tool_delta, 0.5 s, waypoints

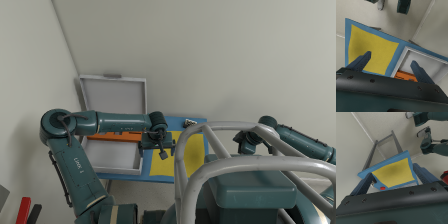R 300 859 488, -28 96 8, -30 -1 -96, 110. L -20 848 465, 0 100 0, -100 0 -7, 110. Base. Camera 1034, 2 78 63, 100 -3 0

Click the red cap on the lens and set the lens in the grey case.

R500501500500500500500 L500501500500500500500 B528471523
